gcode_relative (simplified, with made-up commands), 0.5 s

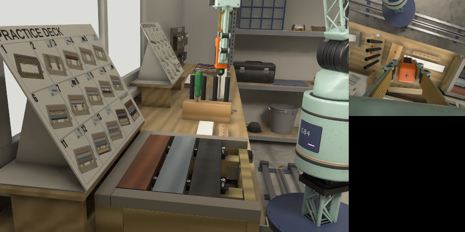R 589 -1 268, -1 -2 -100, 37 93 -2, 41. Base. Camera 1185 1057 388, -35 -89 -28, -93 36 3

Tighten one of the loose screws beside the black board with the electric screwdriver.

G91 G1 X54.9 Y104.6 Z4.3 A0.0 B0.0 C0.0 S31.6
